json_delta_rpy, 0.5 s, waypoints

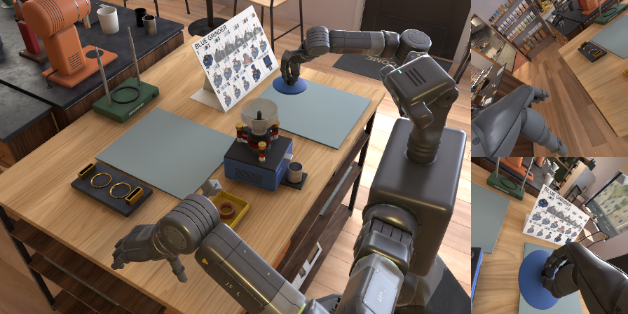R 472 -432 250, 0 -1 -100, 84 -55 0, 15, tips 15 32 123, 22 62 125, 4 62 125, -13 57 122, -28 59 110. L 397 486 409, 0 0 -100, -100 0 0, 96, tips 15 12 123, 21 -106 124, 4 -106 125, -13 -107 122, -28 -104 102. Base. Camera 27 858 1142, 34 -65 -68, -90 -44 -2

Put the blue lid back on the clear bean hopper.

{"right": {"position": {"x": 13.4, "y": 157.1, "z": 68.8}, "rotation": {"roll": 0.6, "pitch": 0.1, "yaw": 14.8}, "grip": 0.01, "thumb": {"thumb_x": 1.9, "thumb_y": 22.9, "thumb_z": -8.9}, "index": {"index_x": -1.3, "index_y": -14.1, "index_z": -5.2}, "middle": {"middle_x": 0.3, "middle_y": -8.6, "middle_z": -3.7}, "ring": {"ring_x": 0.0, "ring_y": 0.7, "ring_z": 0.0}, "little": {"little_x": 0.1, "little_y": 0.0, "little_z": 0.0}}, "left": {"position": {"x": 0.2, "y": 0.4, "z": -0.1}}, "base": {"forward": 0.0, "left": 0.1, "turn_left": 0.0}}
